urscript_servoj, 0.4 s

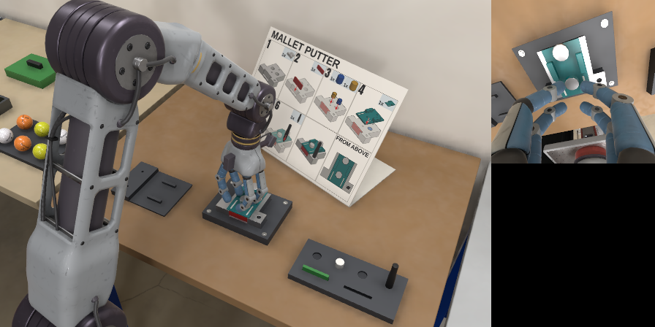R joints 7 19 115 2 53 98, 746 -46 77, -13 4 -99, -28 -96 0, 21, tips 19 -18 147, 18 18 146, -18 18 147, -18 -18 146. Torso joints 332. Base. Camera 108 -421 842, 65 36 -67, 48 -88 -1
servoj([0.1184, 0.3352, 2.0092, 0.0305, 0.9277, 1.7170])
rq_move(213)
set_thumb([0.019, -0.018, 0.147])
set_index([0.018, 0.018, 0.146])
set_middle([-0.018, 0.018, 0.147])
set_ring([-0.018, -0.018, 0.146])
set_torso([0.332])
set_base([0.000, 0.000, 0.0000])

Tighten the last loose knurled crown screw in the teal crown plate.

servoj([0.0815, 0.3262, 2.0247, -0.1281, 0.8849, 0.8729])
rq_move(212)
set_thumb([0.019, -0.018, 0.146])
set_index([0.018, 0.018, 0.147])
